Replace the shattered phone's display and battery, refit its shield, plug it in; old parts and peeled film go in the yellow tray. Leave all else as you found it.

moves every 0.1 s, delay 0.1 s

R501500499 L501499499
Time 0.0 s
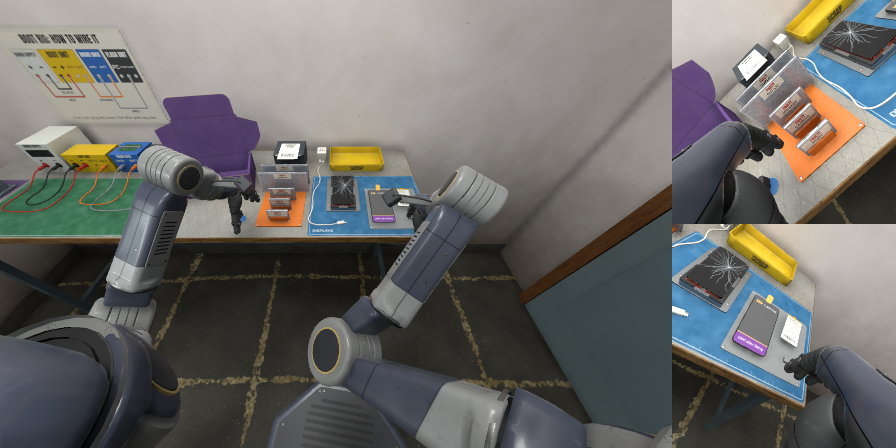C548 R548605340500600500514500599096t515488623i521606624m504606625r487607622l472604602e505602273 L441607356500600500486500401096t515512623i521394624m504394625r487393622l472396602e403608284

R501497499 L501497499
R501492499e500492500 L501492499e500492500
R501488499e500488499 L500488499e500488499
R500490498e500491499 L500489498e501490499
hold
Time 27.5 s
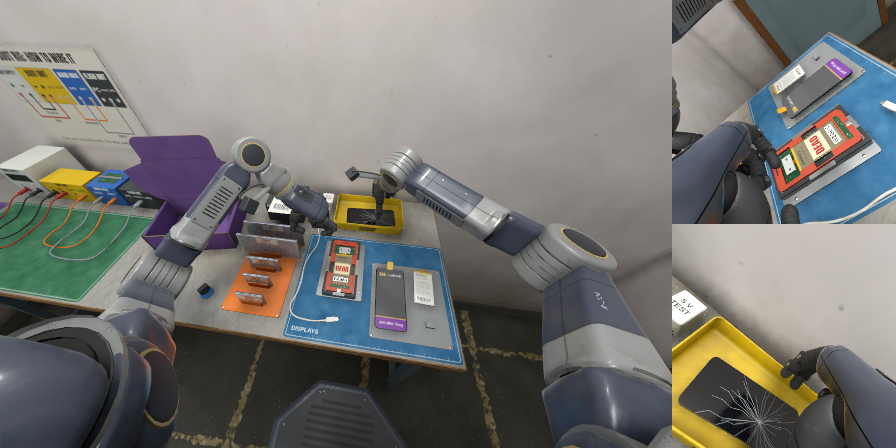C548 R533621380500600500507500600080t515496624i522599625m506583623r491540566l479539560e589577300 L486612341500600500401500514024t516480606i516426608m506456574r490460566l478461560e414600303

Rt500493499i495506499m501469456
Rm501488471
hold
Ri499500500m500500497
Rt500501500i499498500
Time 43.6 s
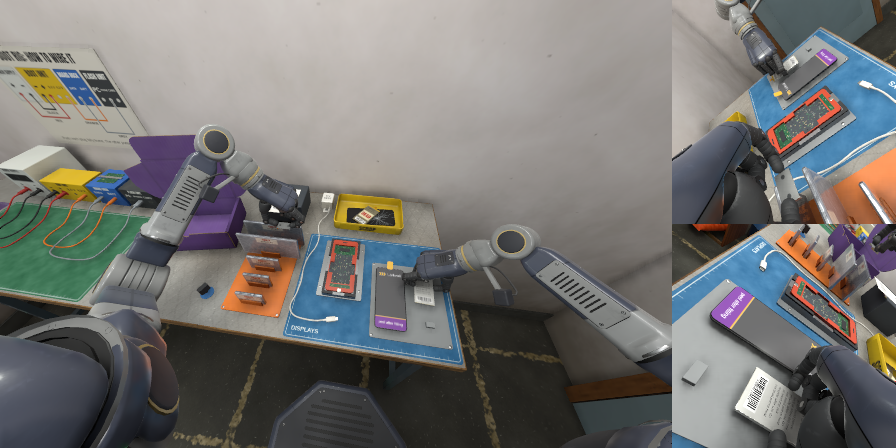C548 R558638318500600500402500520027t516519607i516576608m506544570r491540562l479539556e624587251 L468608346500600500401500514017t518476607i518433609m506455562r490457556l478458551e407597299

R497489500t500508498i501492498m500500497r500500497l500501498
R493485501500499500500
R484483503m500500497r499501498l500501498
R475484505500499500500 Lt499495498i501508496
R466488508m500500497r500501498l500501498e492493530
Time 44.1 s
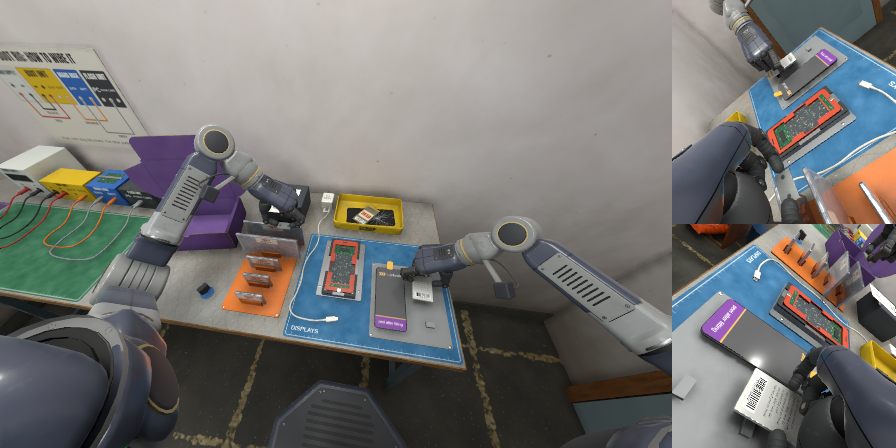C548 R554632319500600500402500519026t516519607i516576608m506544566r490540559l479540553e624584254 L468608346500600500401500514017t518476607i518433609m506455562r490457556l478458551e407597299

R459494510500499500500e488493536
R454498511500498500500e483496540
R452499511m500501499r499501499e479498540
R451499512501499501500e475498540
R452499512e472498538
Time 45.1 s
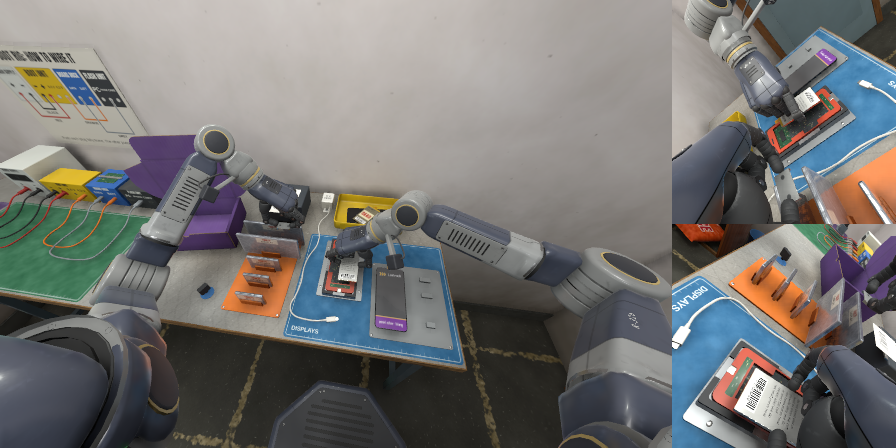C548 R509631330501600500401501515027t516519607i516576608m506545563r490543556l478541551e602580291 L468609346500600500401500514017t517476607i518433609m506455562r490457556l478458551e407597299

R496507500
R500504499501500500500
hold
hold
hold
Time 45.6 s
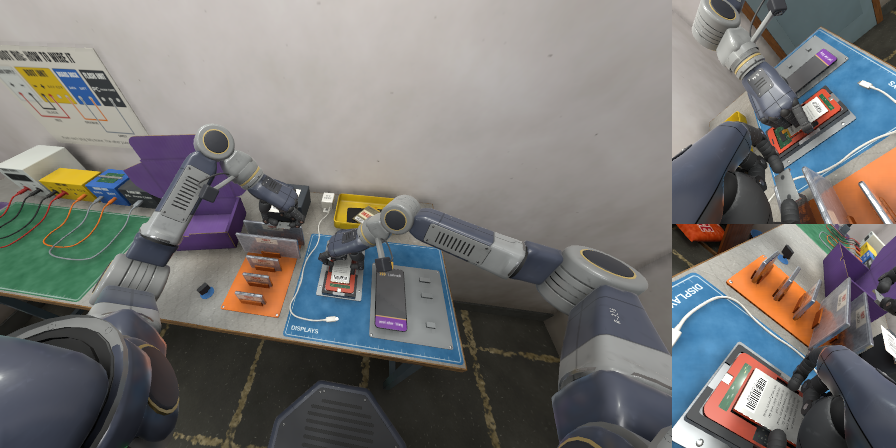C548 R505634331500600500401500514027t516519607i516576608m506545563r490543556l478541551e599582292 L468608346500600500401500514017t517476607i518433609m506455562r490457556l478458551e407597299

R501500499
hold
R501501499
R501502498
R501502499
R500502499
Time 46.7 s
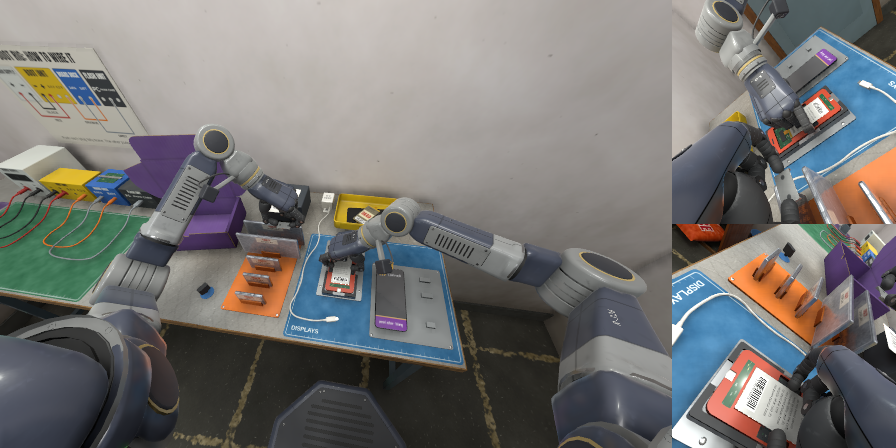C548 R505635331500600500401500514027t517519607i516576608m506545563r490543556l478541551e599583292 L468608346500600500401500514017t517476607i518433609m506455562r490457556l478458551e407597299

Rt499496501i499504501
Ri499503501m500499504r500499502l500499502
Rm500498507r500498506l500499503
Rt500498501m500499507
Rr500499504
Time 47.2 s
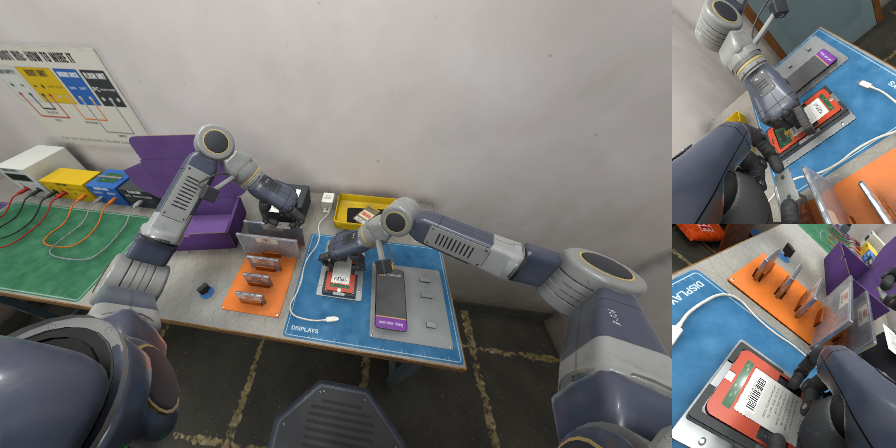C548 R505635331500600500401500514031t516515608i515579609m506543568r490541559l478540553e599583292 L468608346500600500401500514017t517476607i518433609m506455562r490457556l478458551e407597299

Rl500500502
hold
hold
R503495498t499491509i500504508m500500502r500500502l501499502 Li501507497
R506489496t499493507i499505508l501499503 L502500499
R513483490t499489511i500509513m500500503r500500502 L511501499t499496498
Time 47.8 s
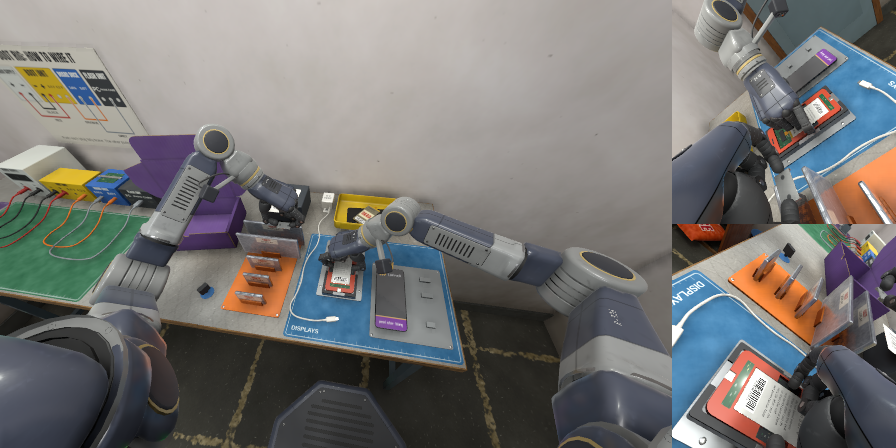C548 R506634331500600500401500514034t516514610i515581611m506543571r490541562l478540556e599582292 L468608346500600500401500514017t517476607i518433609m506455562r490457556l478458551e407597299

R522481484t500495506i500503504r500500502 L522502499
R532485479500500501500t500495507i501503506l500500501e527495475 L533504500m500500501
R539491475t500499504i500502503m500500501e532497466 L541506500i501506497
R542497472t502495503i500508504r500499501e531502460 L544508500
R541502473t503495501i500506501e527506457 L543511500t500496498r500501501
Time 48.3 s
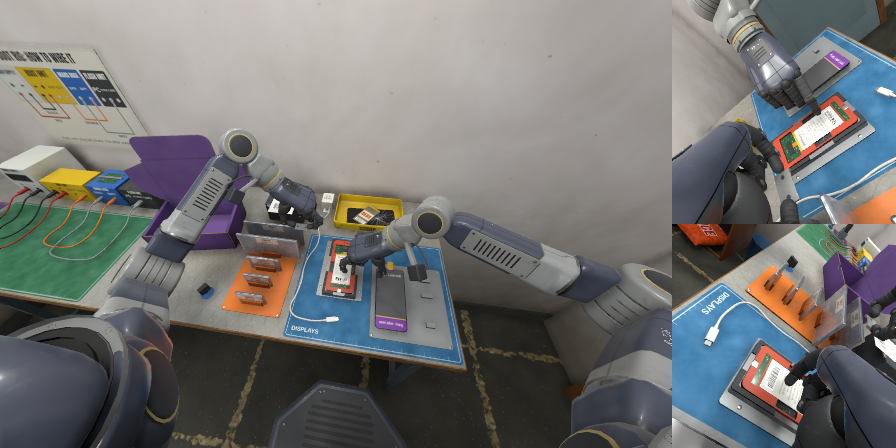C548 R519627322499600501401499514049t515503623i515590624m506543574r490541565l478539559e612580281 L481611346500600500401500514017t516476607i518433609m506455563r490457556l478458551e413597303

R534503477t501495500e520505462 L539517499l501500501
R524502483t498498500e514503471 L535523498m500500501
R513501490t498499500e506501486 L530528498
Rt499500500e502500496 L524530499
L516528499
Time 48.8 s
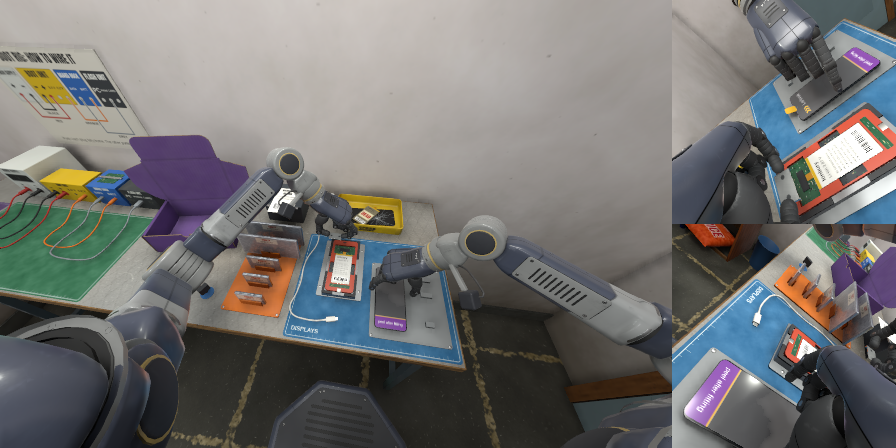C548 R535628312499600501401499514057t515498624i515596625m506543574r490540566l478539559e622582263 L502622346499600500401499514017t517476607i518433608m506455564r490458557l479458552e424600308

L510524498
L504517498
L501511498
L499505499
hold
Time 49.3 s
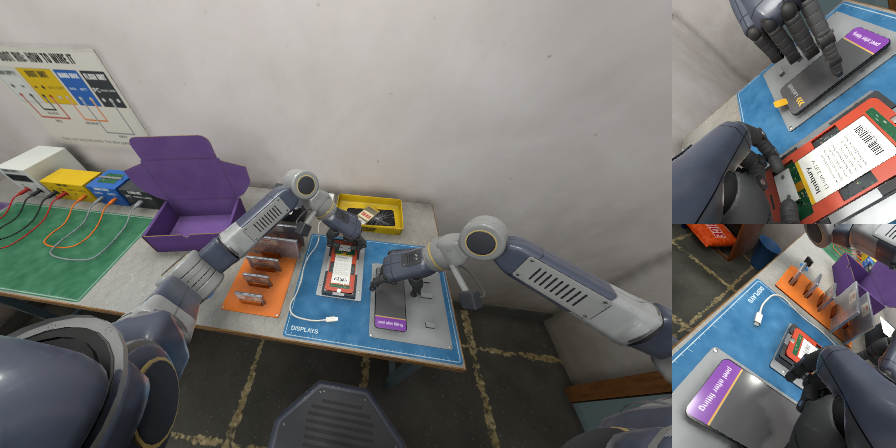C548 R535628312499600500401499514057t515498624i515596625m506543574r490540566l478539559e622582263 L507634346500600500401500514017t517476607i518433608m506455564r490458557l479458552e427606306

R499499499500500501500
hold
hold
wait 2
R500500500
L499499500
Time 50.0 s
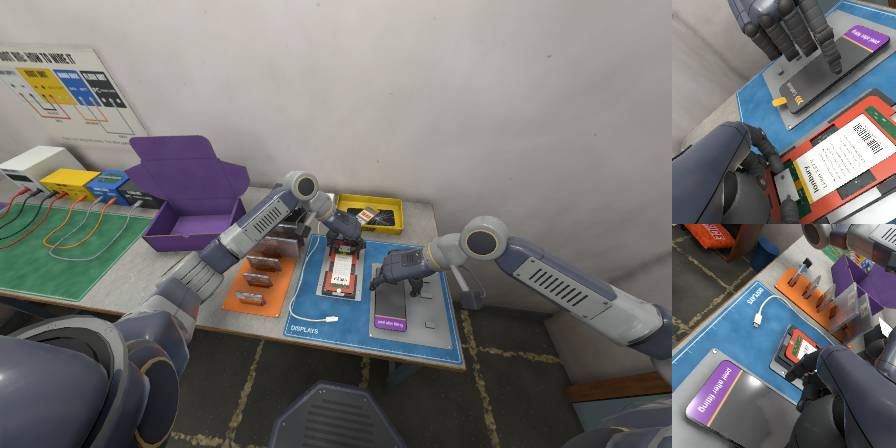C548 R535628312498600500401498514057t515498624i515596625m506543574r490540566l478539559e622582262 L507634346500600500401500514017t517476607i518433608m506455564r490458557l479458552e427606305

hold
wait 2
Rm500500501
Rt500497500i502503500m499501511
Rt500494500i505507500m499513534
Rt500492499i506509499m499544547
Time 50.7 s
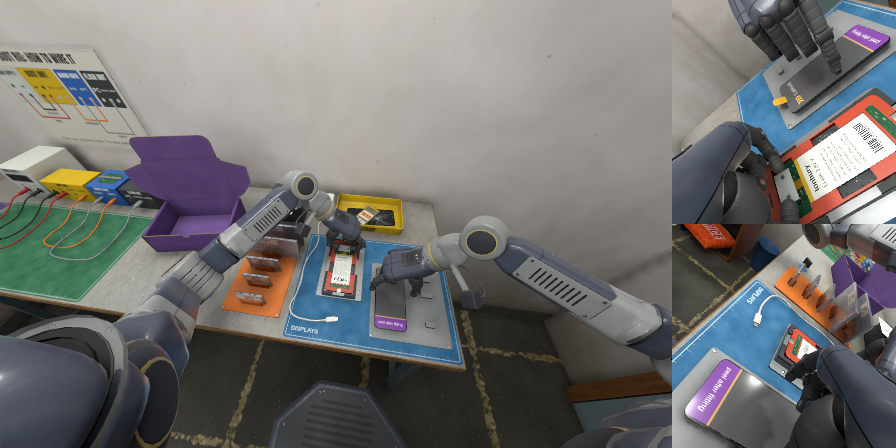C548 R535628312498600500401498514058t515497624i515597625m506543577r490540566l478539559e622582262 L507634346500600500401500514017t517476607i518433608m506455564r490458557l479458552e427606305

Rt500493499i507506499m501558538
Rm501548516
Rm501525502
Rm501509499
Lt501496497i500505498
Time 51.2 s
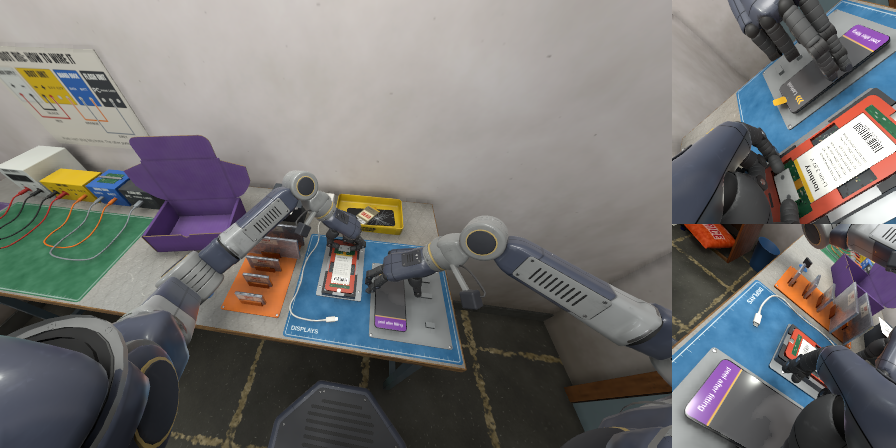C548 R535628312498600500401498514096t515488623i524604625m506603626r490540566l478539559e622582263 L507634346500600500401500514017t517476607i518433608m506455564r490458557l479458552e427606305

hold
hold
hold
hold
hold
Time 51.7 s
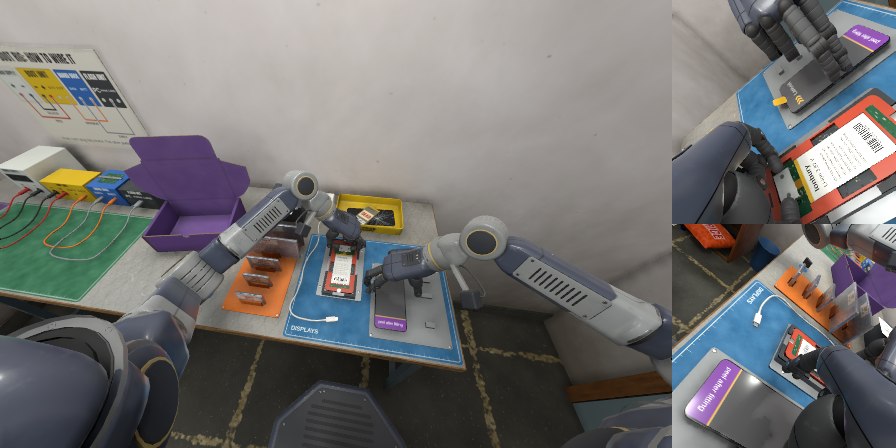C548 R535628312498600500401498514096t515488623i524604625m507606625r490540566l478539559e622582262 L507634346500600500401500514017t518475606i517432609m506455564r490458557l479458552e427606305

hold
hold
hold
hold
hold
hold
hold
hold
hold
Lt499497499i501507498
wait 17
Lt498497498i501507497
hold
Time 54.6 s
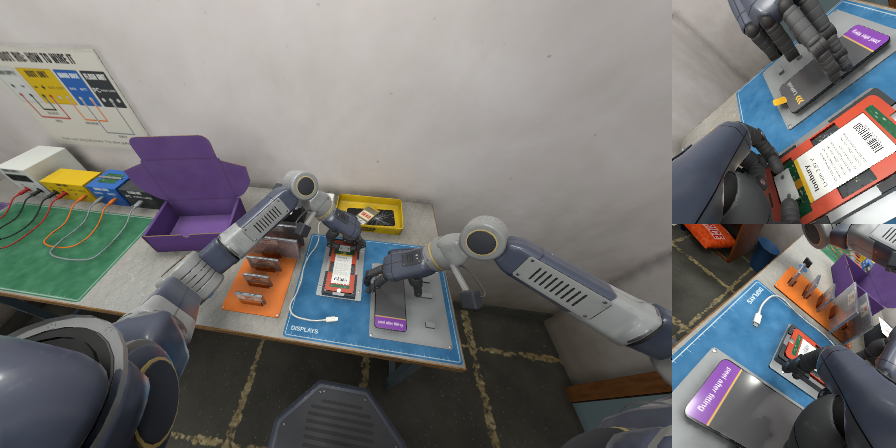C548 R535628312498600500401498514096t515488623i524604625m507606625r490540566l478539559e622582262 L507634346500600500401500514017t517475607i517432609m506455564r490458557l479458552e427606305

R499501499t500506501i500496500m500495500 Lt499495498i502508496
R499506499 L500501499500501500500t499492497i502511495
R499511499m500495500 L500503499t500491496i502512494
R500513500t500505501m500499500 L500503499500501500500m500500499r500499499l500500499
R500512500500500499500t500500501m500499500 L500502499
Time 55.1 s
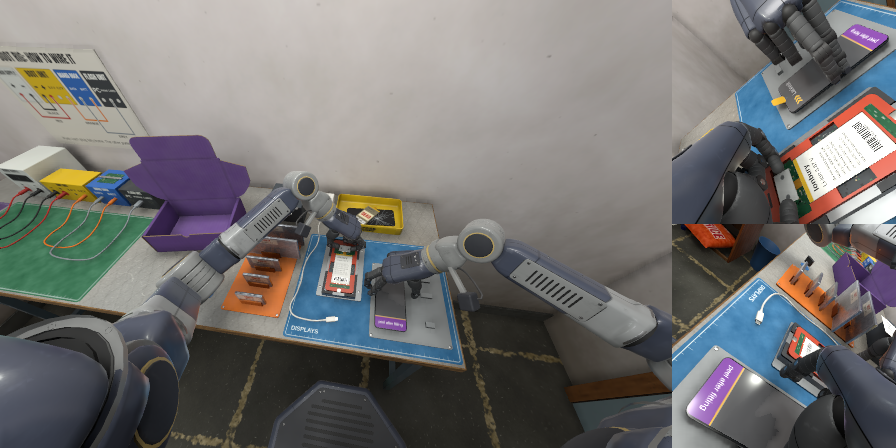C548 R535631312498600500401498514090t515494624i523597627m507601625r490540566l478539559e621584262 L507635346500600500401500515017t516475607i517432609m506455564r490458557l479458552e427606305

R499510499i500503498 L500502499
R499508499 L499502499
hold
Lt500493497i501509496
Ri501505498 Lt500498499i500503499
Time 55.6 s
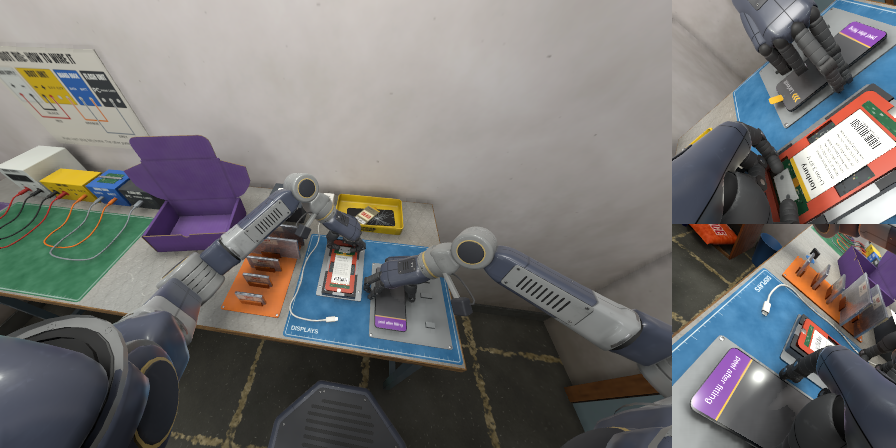C548 R535636312499600500401499514089t515494625i523595627m507600625r490540566l478539559e620587262 L507636346500600500401500516017t516476607i517432609m506455563r490457556l478458551e427606305

Rt500504501m500497500r500500499 Lt500501500i500499500
Rt500511502i500502499m500493500r500500497l501500498 Lt500503500i500498500
Rt500517502i500499500m500491500 Lt500504500i500496500
Rt500515501i500498500r500500497l501501497 Lt500502500i500495500m500500502r500501501l500501501
Rt501508500m500496500r500500497 Li500497499m500501505r500500503
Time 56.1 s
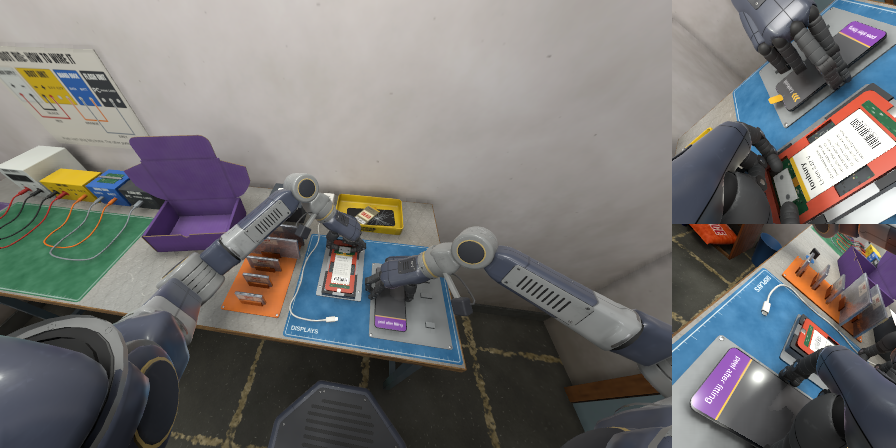C548 R535636312499600500401499514074t515504627i523593628m507593625r490540563l479539557e620586262 L507636346500600500401500516021t516479607i517430609m506455563r490457556l478458551e427606305

Rt500497499i500505498m500502500r500500497l500500498 Lm500500506r500502506l501502505
Rt500491498i500508498m500505500r500500497l500500498 Lm500501505
Rr500501499l500500499 Lm500501503r500502503
Rt500493499m500506500r500501502l500500501 Lr500500501
Rt500495499i501504498r500501505l500499505 Lr500500501l500500501
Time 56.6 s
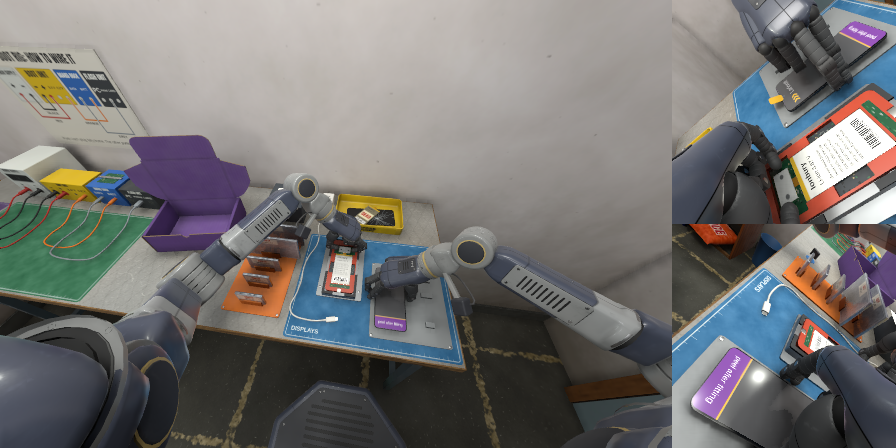C548 R535636312499600500401499514085t515497625i523597627m507597625r490540560l479540554e620586262 L507636346500600500401500516021t516479607i517428608m506456570r490459562l479461556e427606305

L500499499
L500497499
Rt501506500i500503498m500495500r500500502 L500495499t501495499i500505500m500500504r500501503l500500503
Rt501514500i500496498m500488500 Lt501490499i501509500
Rt500513500m500488500 L499498500t500497499i500503499m500500502r500500502
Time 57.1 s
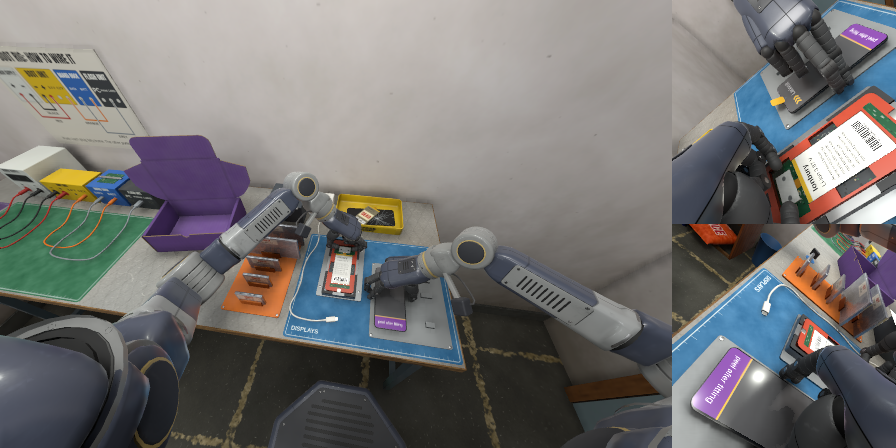C548 R535636312499600500401499514085t515497624i523596627m507597625r490541566l479539559e620586262 L507635346500600500401500516018t517476607i517430608m506457573r490460565l478461558e427606305

Rt500506500m500495500 Lt500499500i500503500m500500501
Rt499500500i500493499m500501500 Lt500495500i500505500
Rt500509501i500501501m500497500r500500499 Lt500501499i500504499m500500499
Rt501516500i500499501m500493499r500500497l500500498 Lt501499500i501503500m500499500
Rt502522499i500497501m500490499l501500497 Lt500498500i500502500
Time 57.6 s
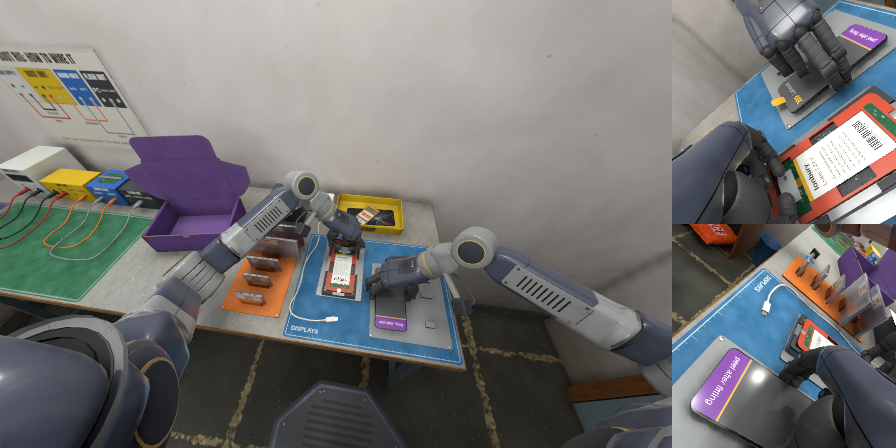C548 R535636312499600500401499514072t515505624i524592626m507591625r490541566l479539559e620586262 L507634346500600500401500516009t517471606i518437607m506457574r490460566l478461559e427606305

Rt501518499i499493501r500500497 Lt500497501
Rm499488499r500500497l501501497 Lt500496500
Lt501498499i501504499m500500499l501500499
Ri500493500r499500497l500500498 Lt500498500i500501500m500500501l501500500
Rt500517499r499500497l500500498 Lt500498499i500503499m500500499
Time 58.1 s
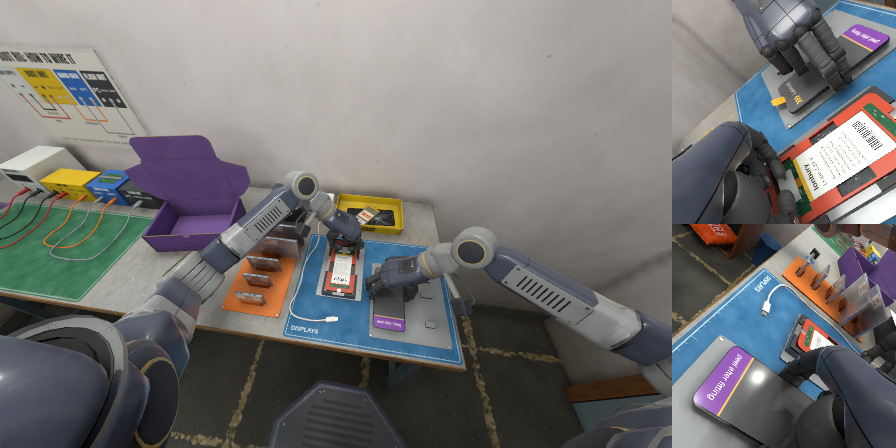C548 R535636312499600500401499514070t516507624i523592626m506592625r491541561l479540555e620586262 L507634346500600500401500516004t518467606i518440607m506456574r490460566l479461559e427606305

Lt500500501i500499500m500500501
Rr500501497l500501498
hold
hold
Rm501489499r500501499l500501499 L499501499
L499503499
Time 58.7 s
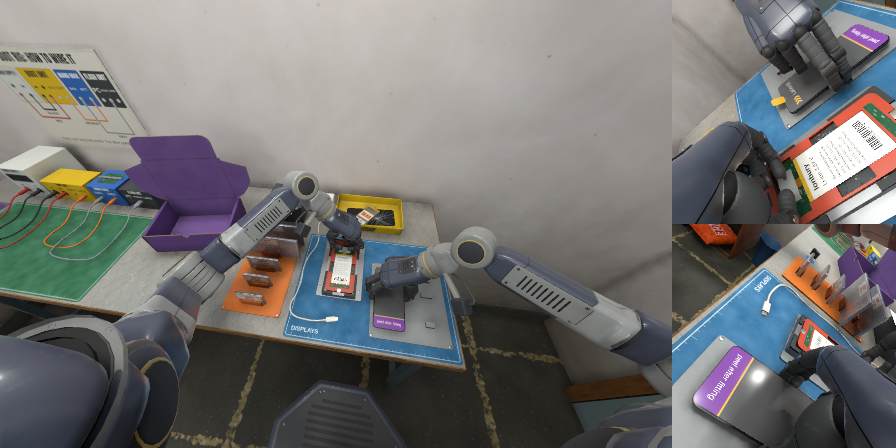C548 R535636312499600500401499514070t516507624i523592626m506592625r490541557l478541552e620586262 L507634346500600500401500516004t518467607i518439607m506456574r490460566l479461559e427606305

L500505499
Rt499517499r500501499 L500507499e499500500
L500508499
L499509499i499499501
R500498500
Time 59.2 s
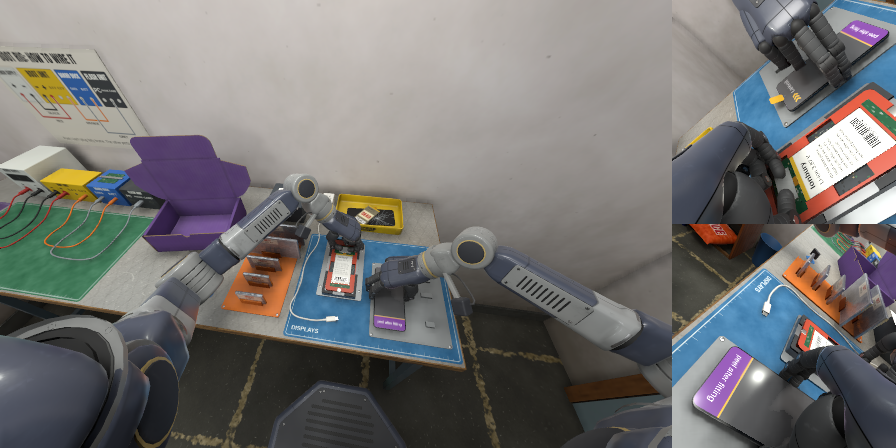C548 R535636312499600500401499514070t515507624i524592626m507592625r490543556l478542551e621587262 L507636347500600501401500515004t518467606i519440606m506456574r490460566l479461559e427606306

R500494500e502494502 L500506500t500504501i499496502
R500489500 L500500500
R500487500 L499492500t500504502i498494503
R499491499 L497482500t500503502
R499496498 L495476499t500501500i500499500
